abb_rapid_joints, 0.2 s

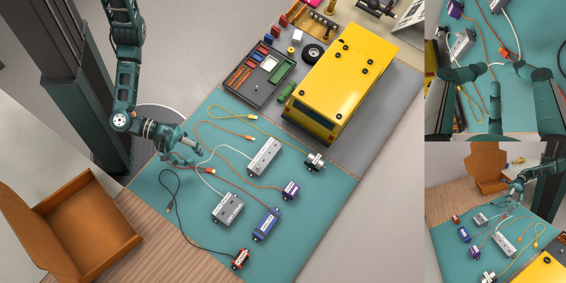R joints 96 -11 81 92 -79 70, 266 -268 878, 70 -22 -67, -64 20 -74, 30, tips 0 -23 153, 20 12 153, -20 12 152. Torso joints 811. Base. Camera 318 -731 2056, 0 39 -92, 100 -1 0
MoveAbsJ [96.2,-10.9,80.9,91.6,-78.8,69.7], vmax, fine, tool0;
g_MoveTo 29.8;
Set_thumb [0.0,-22.8,152.6];
Set_index [20.1,11.6,152.5];
Set_middle [-20.5,11.8,152.4];
Set_torso [811.2];
Set_base [0.0,0.0,0.0];

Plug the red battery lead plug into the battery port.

MoveAbsJ [95.6,-10.7,80.6,91.9,-78.3,69.6], vmax, fine, tool0;
Set_thumb [0.0,-22.9,152.7];
Set_index [20.0,12.2,151.9];
Set_middle [-20.2,12.1,152.4];
